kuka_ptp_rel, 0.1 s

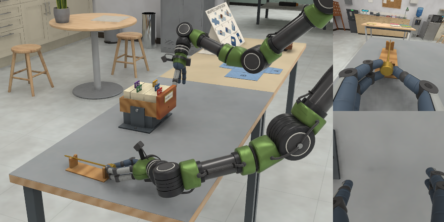R joints 31 39 68 42 -113 82, 632 -465 72, 8 -2 -100, -18 -98 0, 126, tips 0 -79 143, 12 78 145, -12 77 145. L joints 15 29 51 81 -76 1, 786 213 38, 90 -36 -25, -37 -93 0, 13, tips 0 14 143, 12 -18 146, -12 -14 145. Torso joints 558. Base. Camera 537 1353 691, 7 -92 -37, -100 -8 0

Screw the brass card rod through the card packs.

L: PTP_REL {A1 -0.28, A2 -1.64, A3 4.38, A4 -0.65, A5 -0.20, A6 2.82}
L: GRIP(0.0)
